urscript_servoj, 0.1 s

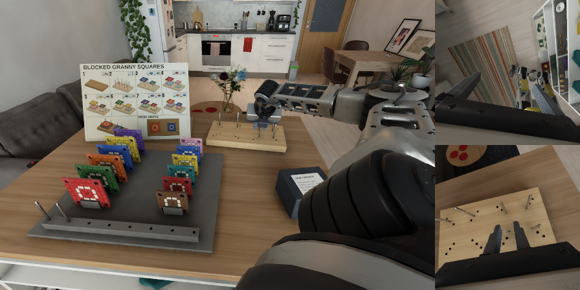R joints 117 96 -126 81 -121 59 -120, 367 -715 73, 26 -51 -82, -89 -46 0, 26. L joints 114 83 -83 127 -68 112 -132, 290 330 241, 0 0 -100, 0 -100 0, 110. Torso joints 406. Base. Head -53 34. Camera 93 -71 448, 49 -66 -56, -80 -60 0
servoj([2.0436, 1.6743, -2.2051, 1.4095, -2.1160, 1.0328, -2.1022]) # right
rq_move(195) # right
servoj([1.9858, 1.4476, -1.4523, 2.2151, -1.1925, 1.9539, -2.2959]) # left
rq_move(0) # left
set_torso([0.406])
set_base([0.000, 0.000, 0.0000])
set_head([-0.9318, 0.5957])

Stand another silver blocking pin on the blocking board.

servoj([2.0438, 1.6747, -2.2046, 1.4099, -2.1159, 1.0337, -2.1029]) # right
set_base([0.000, 0.000, -0.0003])
set_head([-0.9297, 0.5955])
